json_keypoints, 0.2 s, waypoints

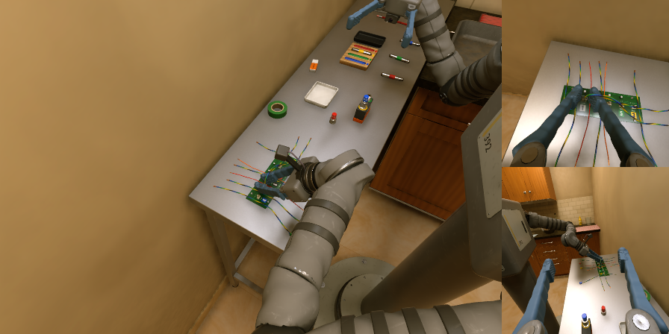R 318 -348 1137, 27 96 -7, 96 -27 5, 124. L 497 1 896, 71 -17 -68, -23 -97 0, 13. Camera 364 403 1539, 23 -55 -80, -94 -33 -4
{"right": {"points": [285.7, -463.1, 1145.5, 248.7, -328.7, 1133.8, 387.3, -367.0, 1140.5]}, "left": {"points": [411.4, 21.7, 977.8, 492.9, -14.8, 895.8, 500.5, 17.6, 895.7]}}

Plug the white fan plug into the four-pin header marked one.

{"left": {"points": [412.7, 21.7, 983.6, 494.3, -14.9, 901.9, 501.9, 17.5, 901.8]}}
